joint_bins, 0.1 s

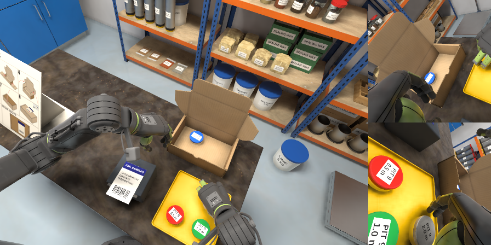R joints 20 53 -45 127 34 -58 -4, 404 -176 27, 28 -18 -94, 55 83 0, 74, tips 15 2 124, 24 91 125, 6 91 125, -10 40 66, -21 39 59. L joints 42 19 -39 121 37 -100 24, 436 42 164, 0 0 -100, -83 56 0, 32, tips 15 -24 125, 24 -70 125, 7 -71 125, -10 -40 67, -21 -40 60. Torso joints 423. Base. Camera 182 -128 702, 55 20 -81, 43 -90 7

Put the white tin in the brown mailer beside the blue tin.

128 128 128 128 128 128 128 198 128 128 128 128 128 128 128 128 128 128 128 128 128 128 128 128 128 128 128 128 128 128 84 128 128 128 128 128 128 128 128 128 128 128 128 128 128 128 128 128 128 128
